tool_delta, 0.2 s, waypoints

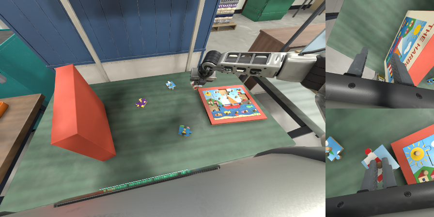R 197 439 473, 3 91 41, 100 1 -9, 10. L -462 196 216, 0 100 0, 83 0 55, 44. Base. Head -11 56. Camera 543, 0 83 56, 100 0 0

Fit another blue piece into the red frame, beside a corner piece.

R499563499497500506490 E501500
